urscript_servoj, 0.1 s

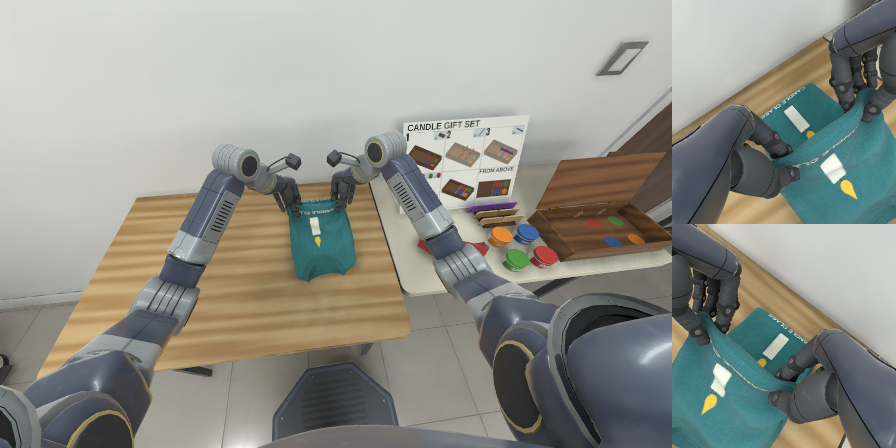R joints 20 50 -41 80 45 -89 21, 557 -74 940, -29 26 -92, 94 28 -22, 2, tips 17 35 125, 22 51 126, 9 52 126, -12 47 122, -28 49 109. L joints 16 51 -43 80 42 -88 29, 555 38 940, -28 -27 -92, -95 23 22, 2, tips 16 -35 125, 22 -52 126, 8 -52 127, -13 -47 122, -28 -49 109. Torso joints 585. Base. Head -8 52. Camera 108 -10 1439, 61 -8 -79, -14 -99 0
servoj([0.3514, 0.8777, -0.7210, 1.3896, 0.7886, -1.5487, 0.3617]) # right
rq_move(251) # right
set_thumb([0.017, 0.035, 0.125]) # right
set_index([0.022, 0.051, 0.126]) # right
set_middle([0.009, 0.052, 0.126]) # right
set_ring([-0.012, 0.047, 0.122]) # right
set_little([-0.028, 0.049, 0.109]) # right
servoj([0.2762, 0.8907, -0.7520, 1.3909, 0.7398, -1.5286, 0.5047]) # left
rq_move(250) # left
set_thumb([0.016, -0.035, 0.125]) # left
set_index([0.022, -0.052, 0.126]) # left
set_middle([0.008, -0.052, 0.127]) # left
set_ring([-0.013, -0.047, 0.122]) # left
set_little([-0.028, -0.049, 0.109]) # left
set_torso([0.585])
set_base([0.000, 0.000, 0.0000])
set_head([-0.1372, 0.9083])

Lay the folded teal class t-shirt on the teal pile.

servoj([0.3361, 0.8904, -0.7188, 1.3368, 0.7918, -1.5296, 0.3447]) # right
rq_move(255) # right
set_thumb([0.020, 0.076, 0.103]) # right
set_index([0.018, 0.027, 0.114]) # right
set_middle([0.005, 0.038, 0.119]) # right
set_ring([-0.012, 0.047, 0.121]) # right
set_little([-0.028, 0.050, 0.109]) # right
servoj([0.2697, 0.9057, -0.7559, 1.3401, 0.7540, -1.5090, 0.4871]) # left
rq_move(255) # left
set_thumb([0.020, -0.077, 0.103]) # left
set_index([0.018, -0.028, 0.114]) # left
set_middle([0.005, -0.037, 0.119]) # left
set_torso([0.586])
